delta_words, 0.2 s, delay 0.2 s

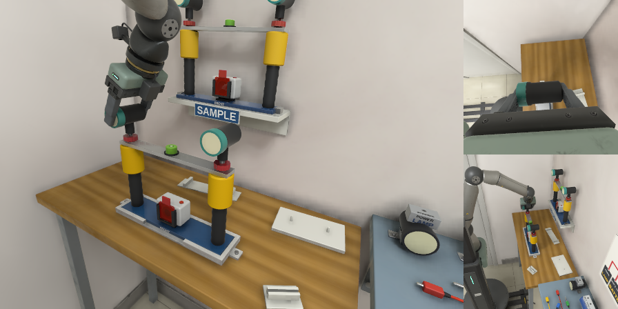R -228 140 526, -44 86 25, 48 -1 88, 76. Base. Camera 394, 3 38 92, 100 -7 0

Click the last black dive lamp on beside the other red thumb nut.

R up 2 tipaway 0 close 10 B500500500
